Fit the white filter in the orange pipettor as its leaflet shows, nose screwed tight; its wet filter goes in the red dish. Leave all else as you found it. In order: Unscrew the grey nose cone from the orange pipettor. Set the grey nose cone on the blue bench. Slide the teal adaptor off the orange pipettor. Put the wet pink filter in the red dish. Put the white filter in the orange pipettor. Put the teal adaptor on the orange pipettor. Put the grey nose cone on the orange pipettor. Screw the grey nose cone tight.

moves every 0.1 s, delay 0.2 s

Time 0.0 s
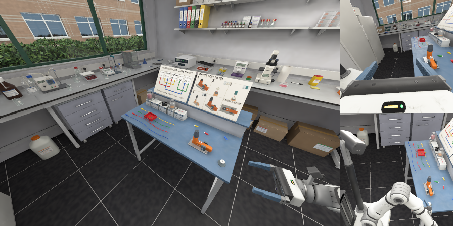C537 R585615305410516541542510590110e594530251 E550536

hold
E491501
E467503
E434505
E401508
E377509
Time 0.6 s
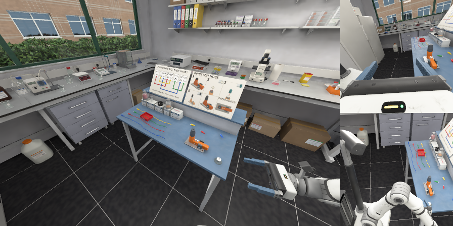C537 R576615313406516530532510594110e591530261 E544537

E368510
E375510
E397508
E432505
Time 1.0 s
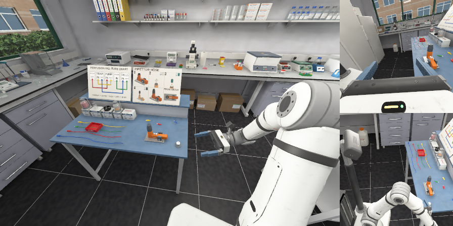C540 R516614340405516473474510596110e558529305 E510539

hold
hold
hold
hold
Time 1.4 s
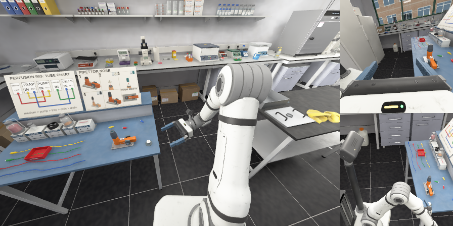C540 R496614341411516457458510590110e544529314 E500540

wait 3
B500500502
B500500507
B500500514
B500500523
B500500532
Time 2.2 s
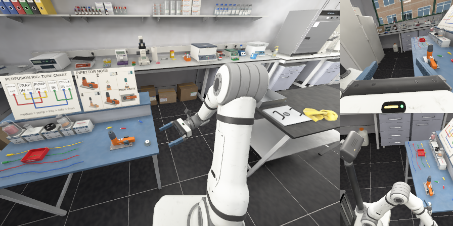C540 R496614341411516457458510590110e544529314 E500540

R499500500 B500501540
B500501549
B501502557
B501502566
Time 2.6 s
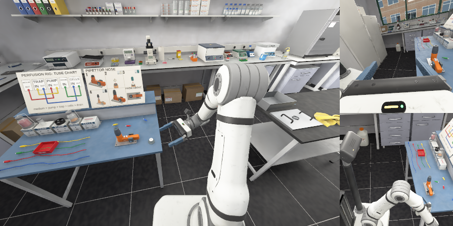C540 R496614341411516457458510590110e543529314 E500540

R499500499 B501503574
B501504580
B500505586
B501506592
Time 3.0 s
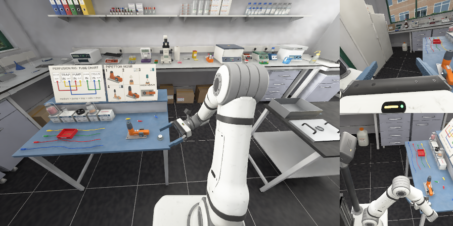C540 R496614341411516457458510590110e543529314 E500540

B501508596
B501508602
B501510605
R499500500500499500500 B501512607
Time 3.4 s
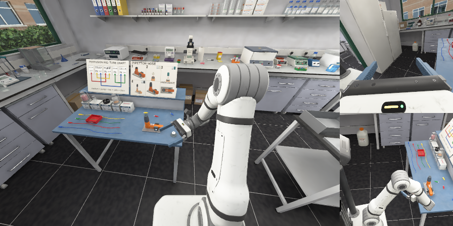C540 R496614341411516457458510590110e543529314 E500540

B500513610
B501516612
B501518615
B502520616
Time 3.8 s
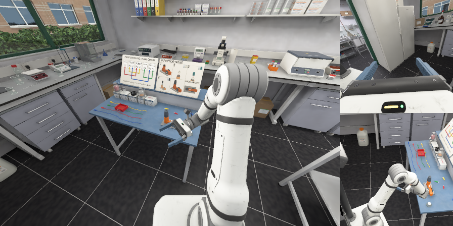C540 R496614341412516456457510590110e543529314 E500540

R500500499 B503522614
B505525615
B508526612
B508526606
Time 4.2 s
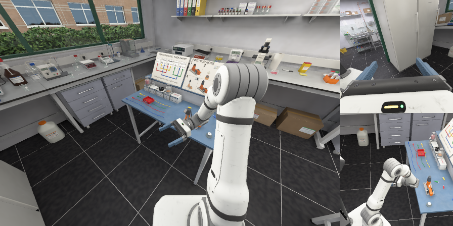C540 R495614341412516456457510590110e546529313 E500540

B507525601
B508530594
B506530590
R500500501 B501528588
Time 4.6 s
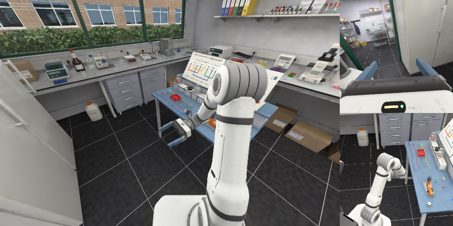C541 R496614340412516456457511590110e546529312 E500540

B502532580
B503536567
B500534565
B501536565
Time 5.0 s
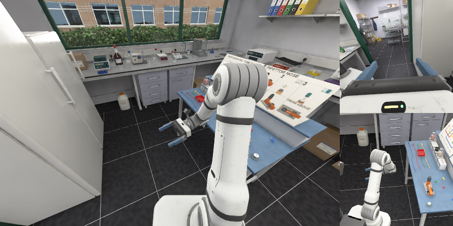C541 R496614340412516456457511590110e545529312 E500540

R499501501500501500500 B502540555
B499537552
R504498497 B498538550
B500542538
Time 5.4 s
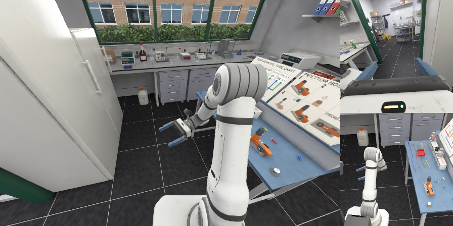C540 R496614341411516456458510590110e543529314 E500540

B498542535
B497542532
B496544526
B496544524
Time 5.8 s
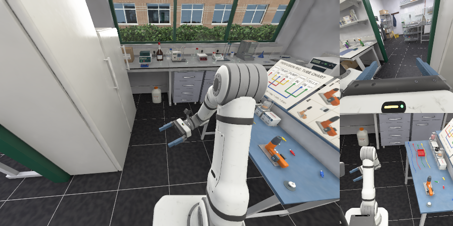C540 R495614341411516456458510590110e543529314 E500540

B496544522
R501499499 B496545516
R500500501 B498546506
B504546504
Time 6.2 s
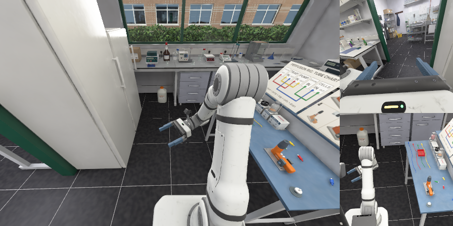C540 R496614341411516457458510590110e544529314 E500540

B511546499
B519545489
B526545484
R501500501 B533544483
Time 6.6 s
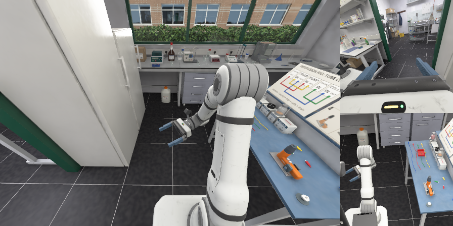C540 R496614341411516457458510590110e544529314 E500540

B538543483
B543543482
B547542482
B550542482
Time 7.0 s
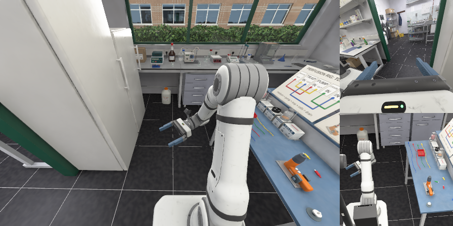C540 R496614341411516457458510590110e543529312 E500540

B551541482
B551540482
B551539481
B549539481
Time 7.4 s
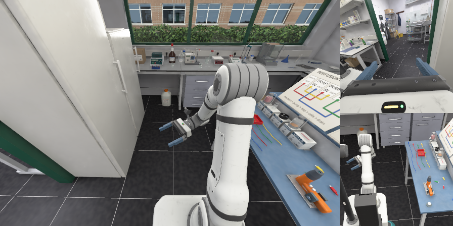C540 R496614341411516457458510590110e543529314 E500540

B545538481
B541538481
B536537481
B530537481
